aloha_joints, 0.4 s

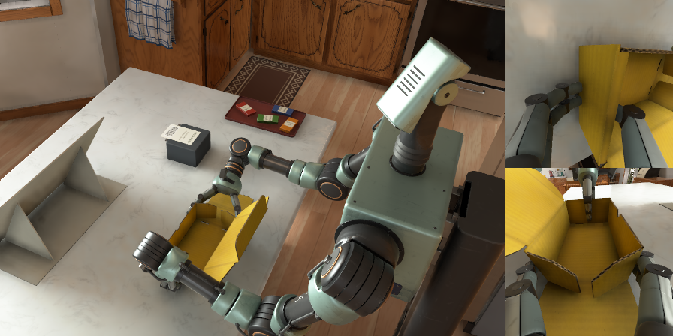R joints 23 9 66 76 -96 -4, 526 -98 959, -5 93 -37, 100 5 0, 126, tips 0 -82 142, 12 70 148, -12 70 146. L joints 20 -5 90 22 -108 99, 520 106 946, 1 -44 -90, 0 -90 44, 7, tips 0 8 143, 12 -17 145, -12 -16 145. Torso joints 814. Base. Camera 58 787 2073, 27 -69 -67, -91 -41 4
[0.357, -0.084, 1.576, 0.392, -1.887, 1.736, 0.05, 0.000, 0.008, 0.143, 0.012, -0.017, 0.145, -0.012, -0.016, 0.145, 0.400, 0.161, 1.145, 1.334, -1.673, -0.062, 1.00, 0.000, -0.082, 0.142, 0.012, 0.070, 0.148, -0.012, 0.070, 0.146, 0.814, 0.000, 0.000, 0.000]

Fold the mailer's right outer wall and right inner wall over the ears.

[0.363, -0.090, 1.573, 0.373, -1.899, 1.736, 0.00, 0.000, -0.011, 0.133, 0.012, -0.003, 0.139, -0.012, 0.000, 0.139, 0.400, 0.162, 1.144, 1.335, -1.673, -0.064, 1.00, 0.000, -0.087, 0.137, 0.012, 0.078, 0.142, -0.012, 0.086, 0.140, 0.814, 0.000, 0.000, 0.000]
